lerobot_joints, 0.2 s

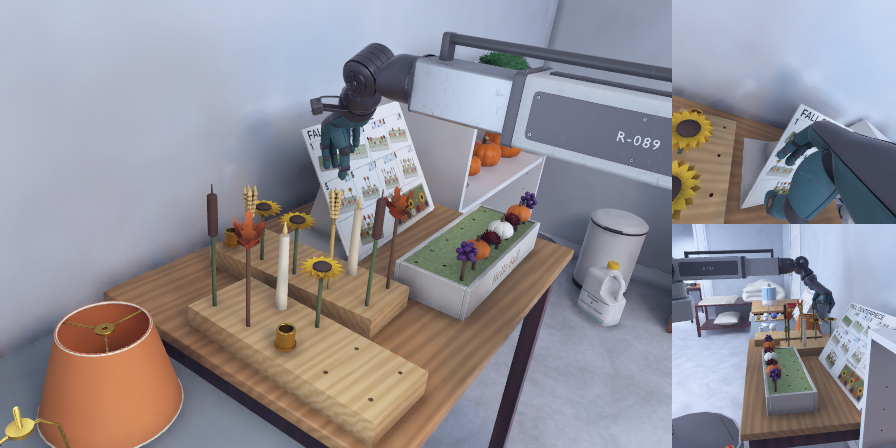R joints 29 90 132 -24 -60 33, 640 -393 227, -8 -5 -100, 53 -85 0, 43, tips 15 19 122, 24 76 123, 6 76 123, -9 31 79, -18 33 70. Torso joints 689. Base. Camera 476 598 579, 14 -89 -42, -98 -19 9
{"j1.pos": 29.0, "j2.pos": 89.9, "j3.pos": 131.9, "j4.pos": -24.1, "j5.pos": -60.5, "j6.pos": 33.5, "grip.pos": 46, "thumb_x.pos": 14.9, "thumb_y.pos": 18.7, "thumb_z.pos": 121.9, "index_x.pos": 23.7, "index_y.pos": 76.5, "index_z.pos": 123.1, "middle_x.pos": 6.4, "middle_y.pos": 76.0, "middle_z.pos": 122.6, "ring_x.pos": -8.9, "ring_y.pos": 31.3, "ring_z.pos": 78.5, "little_x.pos": -18.2, "little_y.pos": 32.6, "little_z.pos": 70.1, "t1.pos": 689.2, "forward.pos": 0.0, "left.pos": 0.0, "turn_left.pos": 0.0}

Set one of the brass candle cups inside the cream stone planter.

{"j1.pos": 25.0, "j2.pos": 90.2, "j3.pos": 172.9, "j4.pos": -26.6, "j5.pos": -63.0, "j6.pos": 38.9, "grip.pos": 46, "thumb_x.pos": 15.0, "thumb_y.pos": 18.4, "thumb_z.pos": 122.0, "index_x.pos": 23.7, "index_y.pos": 76.6, "index_z.pos": 123.1, "middle_x.pos": 6.5, "middle_y.pos": 76.1, "middle_z.pos": 122.5, "ring_x.pos": -9.1, "ring_y.pos": 31.5, "ring_z.pos": 77.3, "little_x.pos": -17.6, "little_y.pos": 32.9, "little_z.pos": 70.6, "t1.pos": 689.2, "forward.pos": 0.1, "left.pos": 0.1, "turn_left.pos": 0.0}
